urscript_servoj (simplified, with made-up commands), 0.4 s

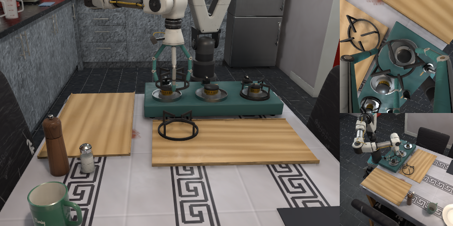R joints 81 72 -80 108 -95 90 50, 460 -336 128, 1 0 -100, -97 26 -1, 123, tips 0 -67 199, 60 35 199, -58 34 200. Torso joints 320. Base. Camera 1538 -695 549, -86 28 -44, 31 95 1
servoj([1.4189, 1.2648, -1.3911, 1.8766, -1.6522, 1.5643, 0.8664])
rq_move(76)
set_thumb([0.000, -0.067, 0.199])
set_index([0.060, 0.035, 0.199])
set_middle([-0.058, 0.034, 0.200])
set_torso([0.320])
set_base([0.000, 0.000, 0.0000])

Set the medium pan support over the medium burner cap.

servoj([1.3637, 1.3315, -1.4082, 1.9187, -1.6683, 1.5052, 0.8378])
rq_move(97)
set_thumb([0.000, -0.045, 0.199])
set_index([0.031, 0.016, 0.198])
set_middle([-0.029, 0.016, 0.199])
set_base([0.000, 0.000, -0.0003])
